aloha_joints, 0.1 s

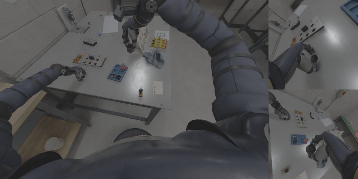R joints 87 35 -63 111 68 -90 47, 526 -73 1088, 0 0 -100, 92 40 0, 31, tips 16 23 125, 24 69 126, 6 69 125, -10 43 56, -22 42 51. L joints 64 46 -82 67 70 -36 12, 668 320 766, 0 1 -100, -97 25 0, 54, tips 15 -13 125, 24 -81 126, 6 -81 126, -10 -40 66, -21 -39 59. Torso joints 661. Base. Camera 117 -13 1357, 50 -10 -86, -19 -98 0
[1.111, 0.809, -1.428, 1.175, 1.215, -0.634, 0.206, 0.56, 0.015, -0.013, 0.125, 0.024, -0.081, 0.126, 0.006, -0.081, 0.126, -0.010, -0.040, 0.066, -0.021, -0.039, 0.059, 1.514, 0.609, -1.105, 1.935, 1.181, -1.563, 0.819, 0.33, 0.016, 0.023, 0.125, 0.024, 0.069, 0.126, 0.006, 0.069, 0.125, -0.010, 0.043, 0.056, -0.022, 0.042, 0.051, 0.661, 0.000, 0.000, 0.000]

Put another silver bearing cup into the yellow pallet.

[1.111, 0.809, -1.428, 1.176, 1.214, -0.634, 0.207, 0.46, 0.015, -0.018, 0.125, 0.024, -0.077, 0.126, 0.006, -0.076, 0.126, -0.010, -0.041, 0.066, -0.021, -0.039, 0.059, 1.514, 0.609, -1.105, 1.934, 1.181, -1.564, 0.819, 0.17, 0.017, 0.037, 0.122, 0.022, 0.061, 0.124, 0.006, 0.064, 0.124, -0.010, 0.044, 0.056, -0.022, 0.042, 0.051, 0.661, 0.000, 0.000, -0.001]
